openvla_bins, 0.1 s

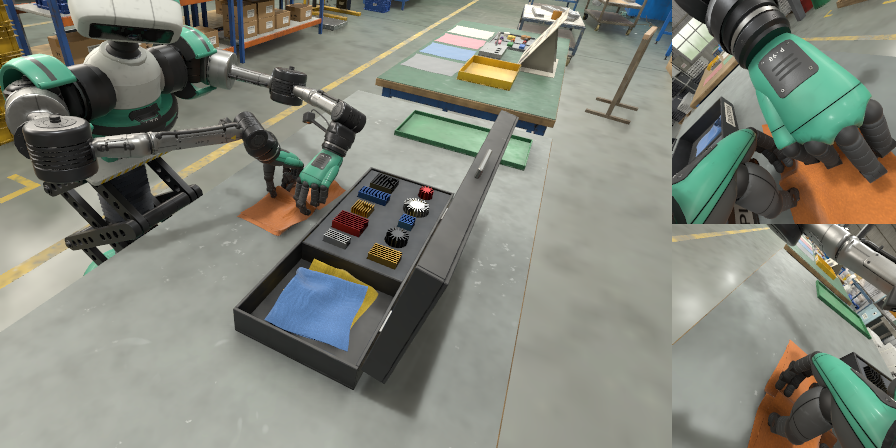R -139 -87 1055, -8 80 59, 60 -44 67, 28, tips 15 24 125, 24 68 126, 6 66 125, -10 40 66, -21 39 60. L -61 -45 1010, -8 80 60, 59 -45 67, 26, tips 15 -25 125, 24 -66 126, 6 -67 125, -10 -40 66, -21 -39 60. Base. Camera 588, 8 -80 -60

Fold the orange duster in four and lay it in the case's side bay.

128 128 128 128 128 128 50 128 129 128 128 127 128 128 127 128 128 128 128 128 128 128 128 128 128 128 128 128 39 128 127 128 128 130 128 128 129 128 128 128 128 128 128 128 128 128 128
